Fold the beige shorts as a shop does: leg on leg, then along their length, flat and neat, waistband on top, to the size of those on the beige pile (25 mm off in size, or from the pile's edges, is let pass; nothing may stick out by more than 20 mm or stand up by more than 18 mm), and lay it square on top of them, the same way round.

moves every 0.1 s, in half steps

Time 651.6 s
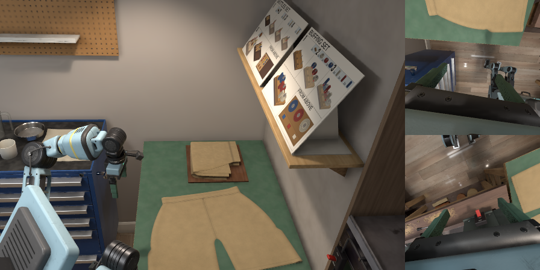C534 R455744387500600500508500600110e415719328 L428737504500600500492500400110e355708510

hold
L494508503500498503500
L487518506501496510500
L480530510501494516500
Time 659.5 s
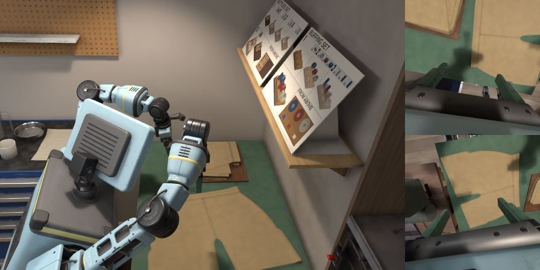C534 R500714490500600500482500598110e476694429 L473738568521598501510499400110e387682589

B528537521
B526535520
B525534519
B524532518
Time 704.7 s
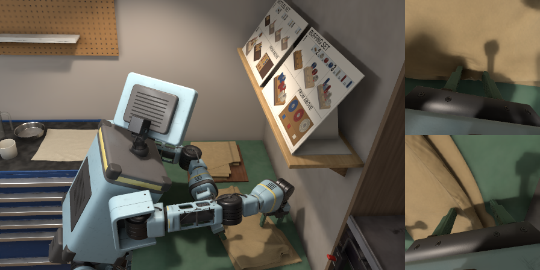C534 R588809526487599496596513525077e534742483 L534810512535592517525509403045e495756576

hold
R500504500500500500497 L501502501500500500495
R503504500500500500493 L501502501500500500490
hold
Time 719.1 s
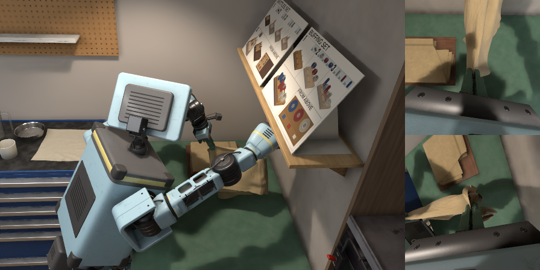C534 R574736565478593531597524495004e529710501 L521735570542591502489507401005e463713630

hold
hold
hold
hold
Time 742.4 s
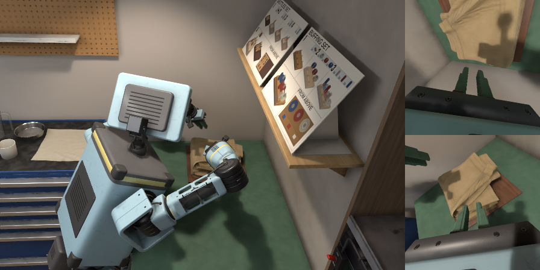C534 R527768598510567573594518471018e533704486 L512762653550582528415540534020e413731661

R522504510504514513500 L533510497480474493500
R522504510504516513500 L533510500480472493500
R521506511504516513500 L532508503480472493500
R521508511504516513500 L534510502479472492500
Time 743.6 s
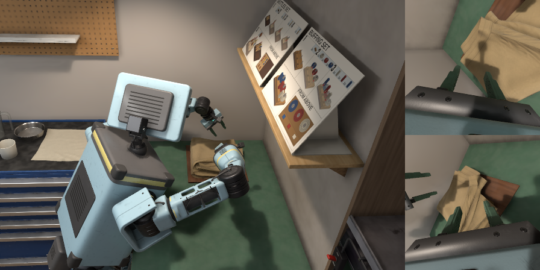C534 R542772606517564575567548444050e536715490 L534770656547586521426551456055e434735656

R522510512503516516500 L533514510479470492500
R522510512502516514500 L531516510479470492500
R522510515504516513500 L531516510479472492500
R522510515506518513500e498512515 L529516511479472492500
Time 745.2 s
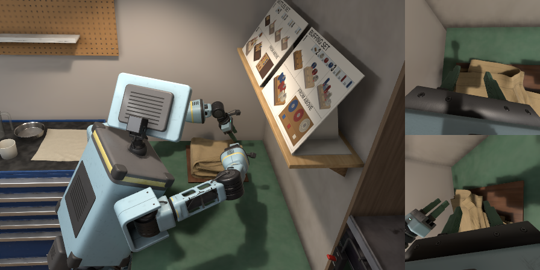C534 R558782617525564572517571431050e534729502 L556783665552585512496516401055e453743645

R511506509503508506500 L512512508496494498500
R507504505501504504500 L508508503
hold
R500500500
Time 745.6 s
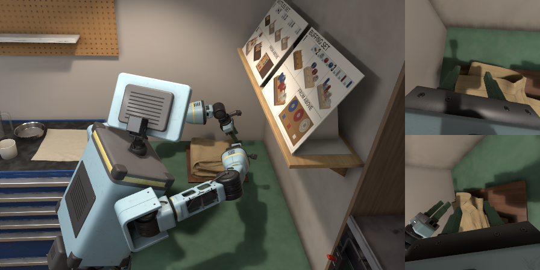C534 R560782618525564572512572432050e534731504 L558785666552585511499514401055e455744643

hold
hold
L503504500
L507510499499500499500
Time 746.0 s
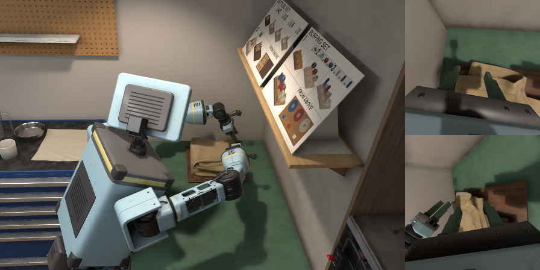C534 R560782618525564572512572432050e534731504 L558785666552585512499514401055e455744643

L513518496
L516522497497502500500
L519524497496502498500
L517524498
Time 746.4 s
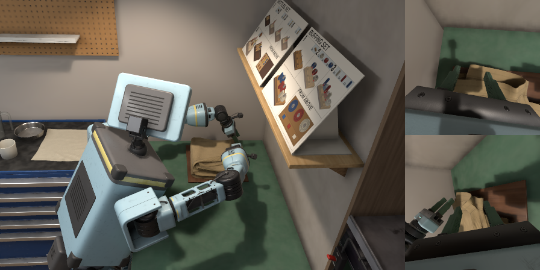C534 R560782618525564572512572432050e534731504 L561790665553584509498512401055e458746640

L517524498499502499500
L516520497499502499500
L511518498499500499500
L510514499499500499500
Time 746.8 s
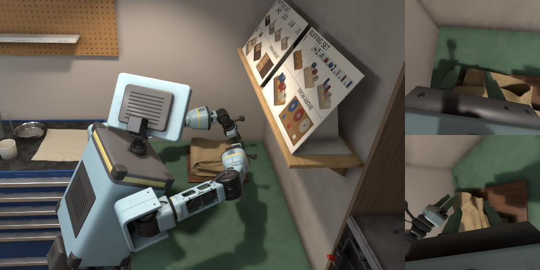C534 R560782618525564572512572432050e534731504 L565794665554584508497511401055e462748637

L506508500
hold
hold
L500506500
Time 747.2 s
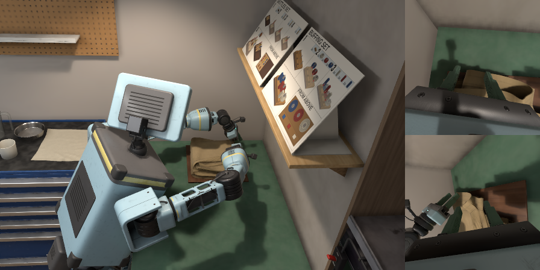C534 R560782618525564572512572432050e534731504 L565796665554584507497511401055e463749635

L500512500
L499518499
L499520501
L499524501
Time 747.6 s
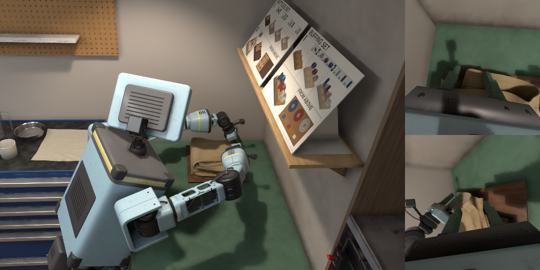C534 R560782618525564572512572432050e534731504 L565800665554584508497511401055e463751635

L499524499
L499520499
L500516500
hold
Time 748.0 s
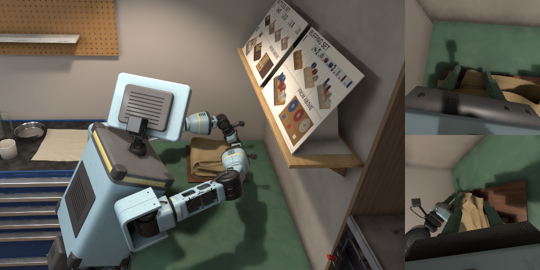C534 R560782618525564572512572432050e534731504 L565802664555583507498510401054e463753635

hold
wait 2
L496506501496500501500
L496500501489502499500
L494498500485502498500
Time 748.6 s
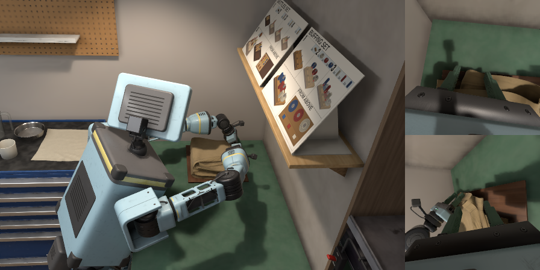C534 R560782618525564572512572432050e534731504 L565803664555583505498507400054e463753634

L493494501485500498500
L493496501486500496500
L493498501487502498500
hold
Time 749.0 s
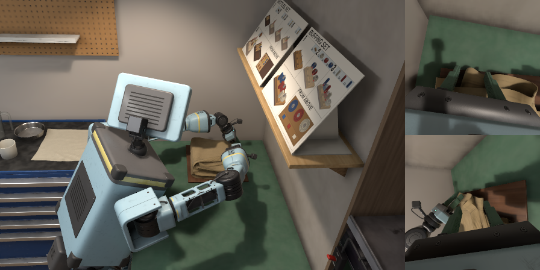C534 R560782618525564572512572432050e534731504 L564802664557582494497495400055e463753635

L499500501497500500500
hold
hold
L499502501501500501490
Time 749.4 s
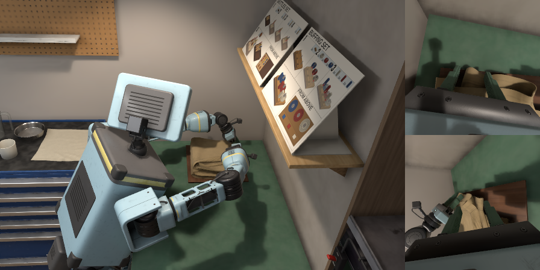C534 R560782618525564572512572432050e534731504 L564802664557582493497494400055e463753634

L499502501501500501490
L499502501500500500490
L499502501500500500492
hold
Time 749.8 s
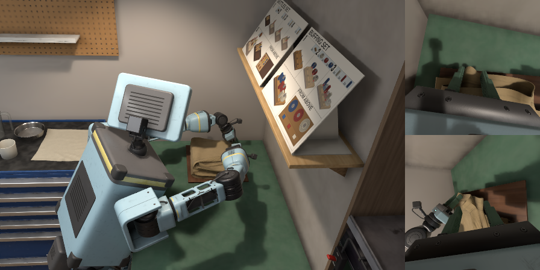C534 R560782618525564572512572432050e534731504 L564802664557582493497494400037e463753634

hold
L499502501500500500492
hold
hold
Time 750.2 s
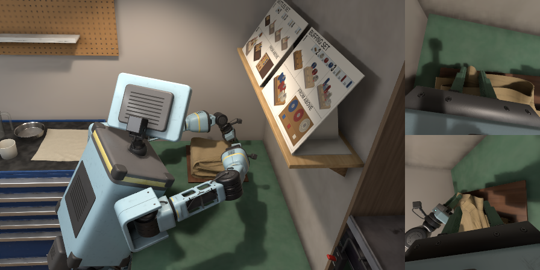C534 R560782618525564572512572432050e534731504 L564802664557582493497494400029e463753635

hold
L499500501501500501490
L499500501501500501490
L500500500500502500503
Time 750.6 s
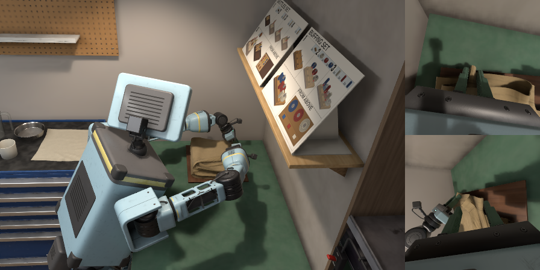C534 R560782618525564572512572432050e534731504 L564802665557582494498494400020e463753635

hold
hold
hold
L500500500501500501490
L500500500501500501490
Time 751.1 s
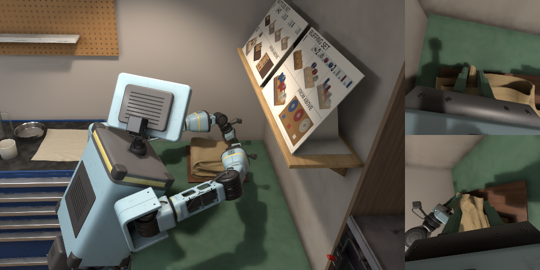C534 R560782618525564572512572432050e534731504 L564802665557582493497494400021e464753634

L499502499500500500500
L500502500500500500503
L499502501500500500493
L500500500500500500492
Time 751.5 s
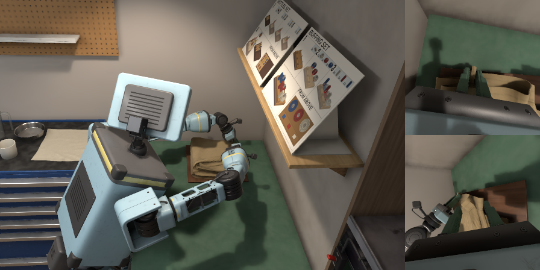C534 R560782618525564572512572432050e534731504 L564802665557582493497494400010e463753634

L499502501500500500495
L500502500500500500495
L500502500500500500495
hold
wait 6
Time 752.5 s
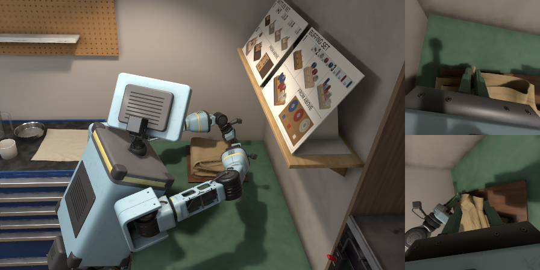C534 R560782618525564572512572432050e534731504 L564802665557582494497494400009e463753634

L497498503501498501500
L496496504
L495494507503498500500
L494492511504498499500
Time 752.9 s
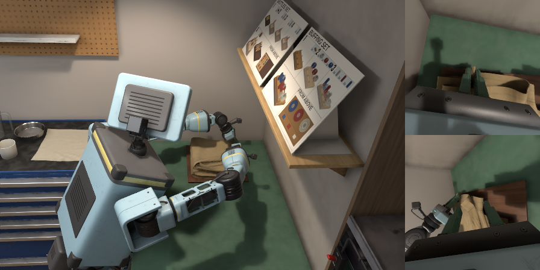C534 R560782618525564572512572432050e534731504 L563801665557582495498495400009e462753636

R500500500 L492492512506496500500e484490515
L489494515506496500500
L488494516506496500500
L488498516506496500500
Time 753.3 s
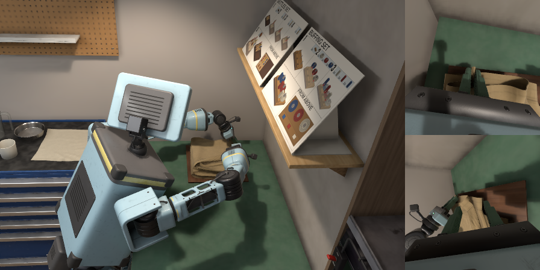C534 R560782618525564572512572432050e534731504 L561800668557582500501500400009e459752639

L488500516506496500500
L489502518506496500500
L489502515506496500500
L492504512504496502500
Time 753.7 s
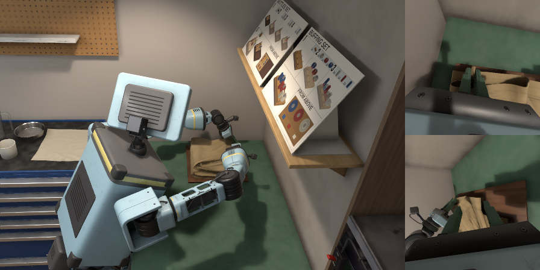C534 R560782618525564572512572432050e534731504 L559800672557582506504504400009e456752642

L494506511504496502500
L495506507506496500500
L495508507
L497510506503498500500
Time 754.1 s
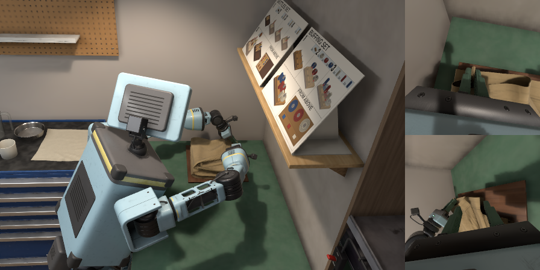C534 R560782618525564573512572432050e534731504 L558800673557581509507507400009e454752643

hold
hold
L498504504
L497498506500498503517
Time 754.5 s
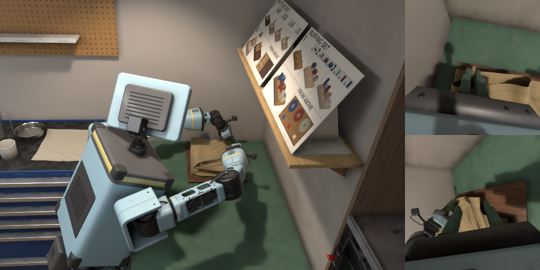C534 R560782618525564573512572432050e534731504 L558800673557581510507507401009e454752643

L498496510
L499494514501500501500
hold
L500496503
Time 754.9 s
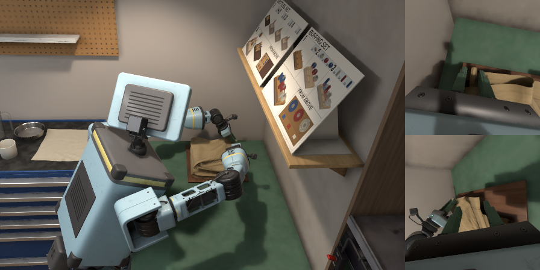C534 R560782618525564572512572432050e534731504 L557799676556582510508507401026e455751643

L500492500
L500486500
L501478499500498500500
L500470497497496500500
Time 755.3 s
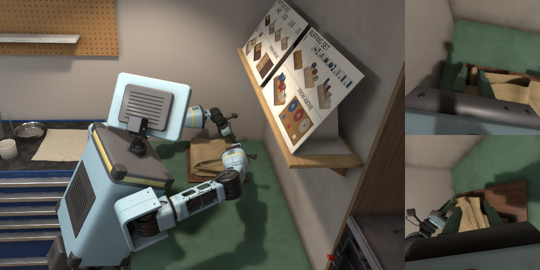C534 R560782618525564572512572432050e534731504 L557796675556582511508507401026e455750643

L497468494496496501500
L495468491494494503500
L495468486496494501500
L495468480496494501500
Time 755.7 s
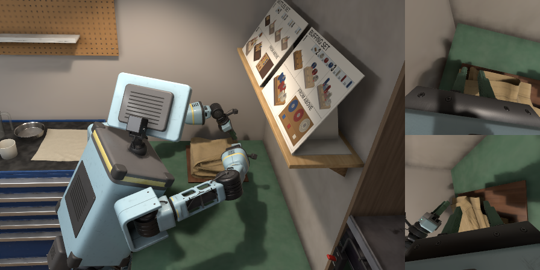C534 R560782618525564572512572432050e534730504 L557789673555583510512504401026e454747644

L494472473494494503500
L493472469494492503514
L490478466494492503500
L492482464494494503500e488484508
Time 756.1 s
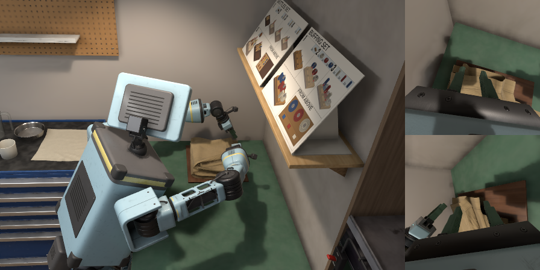C534 R560782618525564572512572432050e534731504 L555783667553584510518500402040e451745646

L492488461493494501500
L493490460493492501500
L493498463494492503500
L496500466494494503500
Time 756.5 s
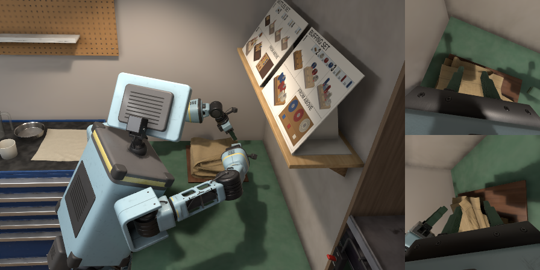C534 R560782618525564572512572432050e534731504 L554781658552585509523496403040e450743647

L499502469494494503500
L499504472496496501500
L498506477496496501500
L498508483496496501500
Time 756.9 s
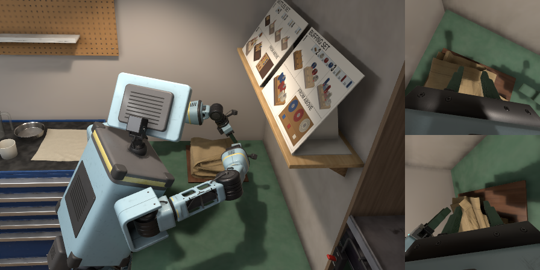C534 R560782618525564572512572432050e534731504 L553782652550586508527493404040e450743647

L501504489
hold
hold
hold
R500502494 L502502496501498501500
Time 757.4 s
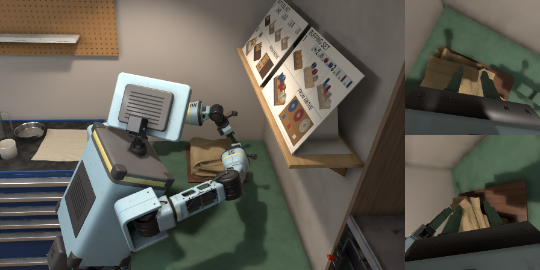C534 R560782618525564572512572432050e534731504 L553782651550586507528492404040e450744647

R499502487 L502506490503494500500
R500502479 L502508487503492500500
R498502477 L501510489504492502500
R498504474 L502512487504492502500
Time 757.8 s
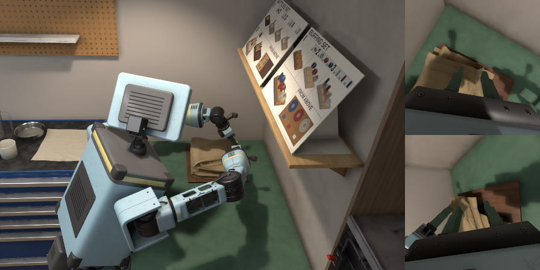C534 R560783614525564572512572432050e535729500 L554784649548587512533495406040e451744646

R498504474 L502516487504490502500
R499504472e508486476 L502520490506490500500
R499506472 L502522490506490500500
R499504472 L502524493504490502500
